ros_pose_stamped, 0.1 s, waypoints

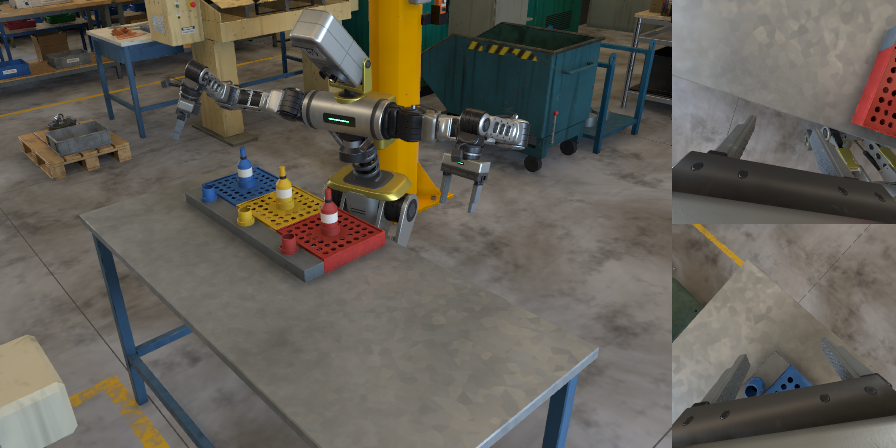R 317 -502 241, 25 -34 -91, -80 -60 0, 100. L 323 484 202, 25 -5 -97, -21 -98 0, 75. Base. Camera 1658 986 904, -74 -48 -47, -53 85 -4
right_pose: {position: {x: 0.3168, y: -0.5022, z: 0.2406}, orientation: {x: 0.872, y: -0.439, z: 0.193, w: 0.096}}
right_gripper: {position: 0.0997}
left_pose: {position: {x: 0.3233, y: 0.4841, z: 0.2020}, orientation: {x: 0.986, y: -0.106, z: 0.130, w: 0.014}}
left_gripper: {position: 0.0753}
base: {forward: 0.0000, left: 0.0000, turn_left: 0.000}

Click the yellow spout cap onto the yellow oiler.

finished: true
